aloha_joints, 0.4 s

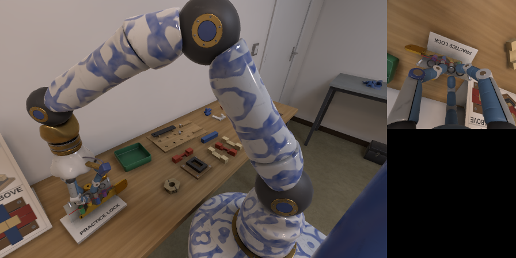R joints -32 28 14 96 -8 58 -44, 407 322 100, -1 -1 -100, -5 100 -1, 21, tips 0 -19 146, 16 9 147, -17 9 147. Torso joints 516. Base. Camera -22 335 529, 63 -56 -54, -64 -77 5
[-0.564, 0.484, 0.243, 1.680, -0.133, 1.005, -0.770, 0.15, 0.000, -0.019, 0.146, 0.016, 0.009, 0.147, -0.017, 0.009, 0.147, 0.516, 0.000, 0.000, 0.000]

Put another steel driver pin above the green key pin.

[-0.541, 0.449, 0.247, 1.649, -0.122, 1.070, -0.799, 0.16, 0.000, -0.019, 0.146, 0.016, 0.009, 0.147, -0.017, 0.010, 0.147, 0.516, 0.000, 0.000, 0.000]
